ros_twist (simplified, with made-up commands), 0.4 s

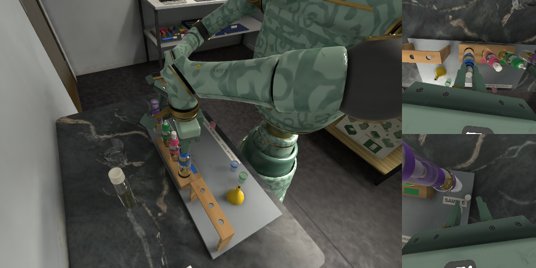R 466 -235 58, 35 14 -93, 36 -93 0, 35. L 503 56 180, 0 0 -100, -16 -99 0, 15. Base. Camera 645 369 607, -35 -57 -74, -88 47 6

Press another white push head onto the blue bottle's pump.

right_twist: {linear: {x: 0.008, y: 0.009, z: -0.031}, angular: {x: 0.00, y: 0.00, z: 0.00}}
right_gripper: {position: 0.035}
left_twist: {linear: {x: 0.001, y: 0.000, z: -0.031}, angular: {x: 0.00, y: 0.00, z: 0.00}}
left_gripper: {position: 0.008}
cmd_vel: {linear: {x: 0.000, y: 0.000}, angular: {z: 0.000}}
